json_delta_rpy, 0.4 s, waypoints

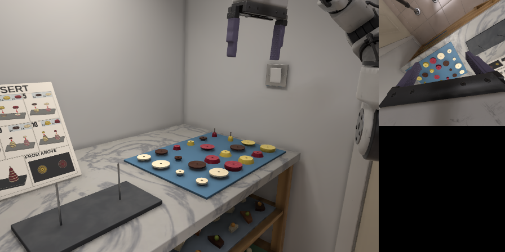R 509 16 360, 2 4 -100, 26 96 4, 110. Base. Camera 174 530 352, 70 -67 -25, -69 -72 2

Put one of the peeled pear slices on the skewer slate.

{"arm": {"position": {"x": 50.2, "y": -7.0, "z": -1.3}, "rotation": {"roll": 6.1, "pitch": -0.4, "yaw": -32.8}}, "base": {"forward": 0.3, "left": 0.6, "turn_left": 0.0}}
